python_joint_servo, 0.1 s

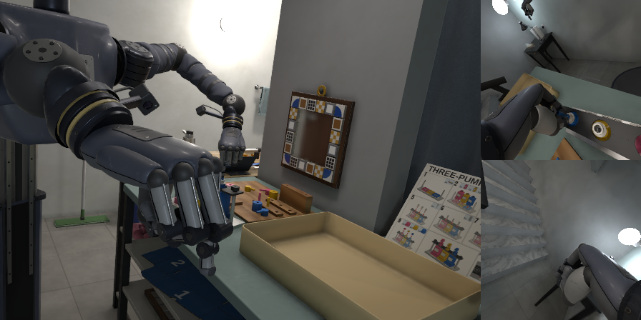R joints 94 62 -97 96 41 -40 61, 688 -332 296, 43 1 -90, 90 -1 43, 0, tips 21 44 80, 18 47 124, 6 44 75, -10 40 66, -22 39 60. L joints 67 111 -92 123 125 -44 -70, 302 393 158, 2 -4 -100, -52 85 -4, 0, tips 15 -36 124, 16 -55 125, 7 -45 63, -10 -42 56, -22 -41 52. Torso joints 787. Base. Camera 839 -593 456, -43 88 -22, 88 46 12
right.servo_j([1.641, 1.078, -1.697, 1.682, 0.717, -0.703, 1.061])
right.gripper.move(0.000)
right.move_thumb(0.021, 0.044, 0.080)
right.move_index(0.018, 0.047, 0.124)
right.move_middle(0.006, 0.044, 0.075)
right.move_ring(-0.010, 0.040, 0.066)
right.move_little(-0.022, 0.039, 0.060)
left.servo_j([1.166, 1.941, -1.601, 2.145, 2.179, -0.767, -1.222])
left.gripper.move(0.000)
left.move_thumb(0.015, -0.036, 0.124)
left.move_index(0.016, -0.055, 0.125)
left.move_middle(0.007, -0.045, 0.063)
left.move_ring(-0.010, -0.042, 0.056)
left.move_little(-0.022, -0.041, 0.052)
torso.move(0.787)
base.move(0.000, 0.000, 0.000)

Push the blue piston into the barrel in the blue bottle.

right.servo_j([1.641, 1.076, -1.697, 1.681, 0.717, -0.704, 1.062])
right.move_index(0.018, 0.048, 0.125)
right.move_little(-0.023, 0.038, 0.060)
left.servo_j([1.163, 1.931, -1.617, 2.137, 2.180, -0.753, -1.234])
left.move_thumb(0.016, -0.047, 0.120)
left.move_index(0.018, -0.044, 0.121)
left.move_middle(0.006, -0.045, 0.063)
left.move_little(-0.021, -0.041, 0.052)
